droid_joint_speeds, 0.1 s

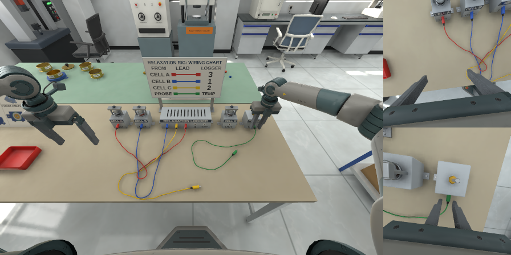R joints 78 47 -93 81 -97 78 -144, 672 -363 878, 0 0 -100, 0 -100 0, 32. L joints -33 117 17 121 101 -63 40, 464 449 1027, 0 0 -100, 0 -100 0, 128. Torso joints 766. Base. Head 0 49. Camera 135 1 1488, 66 0 -75, 0 -100 0

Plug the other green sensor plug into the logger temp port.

[0.03, 0.15, 0.02, 0.71, -0.10, 0.11, 1.12, 0.72, -0.01, 0.01, 0.01, -0.01, 0.01, 0.00, -0.01, 0.00, 0.000, 0.000, 0.000, 0.00, 0.00, 0.00]
